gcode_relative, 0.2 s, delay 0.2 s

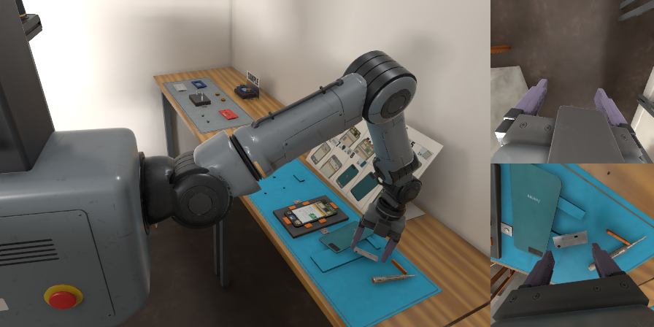R 170 -700 863, -5 20 -98, -59 -80 -13, 72. L 463 -23 787, 0 0 -100, 0 -100 0, 94. Base. Camera -428 -226 1572, 82 -17 -55, -19 -98 3

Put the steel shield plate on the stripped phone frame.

T2 G91 G1 X-0.3 Y0.4 Z-0.4
